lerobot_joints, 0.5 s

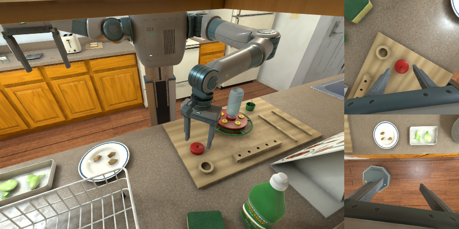R joints 19 104 5 125 -65 101 -144, 353 -489 316, 0 0 -100, 0 -100 0, 128. L joints 87 17 -94 85 88 -85 25, 647 33 65, 0 0 -100, -68 -73 0, 78. Torso joints 782. Base. Camera 1059 -147 519, -79 16 -59, 22 98 -3
{"right_j1.pos": 18.9, "right_j2.pos": 104.3, "right_j3.pos": 5.0, "right_j4.pos": 124.9, "right_j5.pos": -64.6, "right_j6.pos": 101.2, "right_j7.pos": -144.3, "right_grip.pos": 100, "left_j1.pos": 87.1, "left_j2.pos": 16.9, "left_j3.pos": -94.5, "left_j4.pos": 84.8, "left_j5.pos": 87.7, "left_j6.pos": -84.6, "left_j7.pos": 25.2, "left_grip.pos": 61, "t1.pos": 782.0, "forward.pos": 0.0, "left.pos": 0.0, "turn_left.pos": 0.0}

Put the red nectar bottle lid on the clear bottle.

{"right_j1.pos": 18.9, "right_j2.pos": 104.3, "right_j3.pos": 5.0, "right_j4.pos": 124.9, "right_j5.pos": -64.6, "right_j6.pos": 101.2, "right_j7.pos": -144.3, "right_grip.pos": 100, "left_j1.pos": 84.4, "left_j2.pos": 16.8, "left_j3.pos": -95.4, "left_j4.pos": 84.5, "left_j5.pos": 85.0, "left_j6.pos": -82.3, "left_j7.pos": 25.4, "left_grip.pos": 61, "t1.pos": 782.0, "forward.pos": 0.0, "left.pos": 0.1, "turn_left.pos": 0.0}
